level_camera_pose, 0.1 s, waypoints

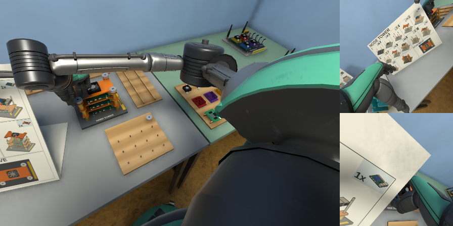R -239 367 323, 0 100 2, -19 -2 98, 8, tips 20 36 123, 23 56 124, 5 62 124, -10 43 56, -22 42 51. L -494 270 -116, 0 100 0, 29 0 -96, 96, tips 15 12 123, 21 -106 124, 4 -106 125, -13 -107 122, -28 -104 102. Base. Head -46 46. Camera 483, 7 78 62, 100 -10 0
R440592331500600502481498598008t500500500i500500500m500500500r500500500l500500500 L376567221500600500529500404096t500500500i500500500m500500500r500500500l500500500 B500500500 E500500

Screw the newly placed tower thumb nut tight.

R441591331500600502481498598003t501500500i500501500m501500500l501500500 L377567221499600500530500404096 E501500
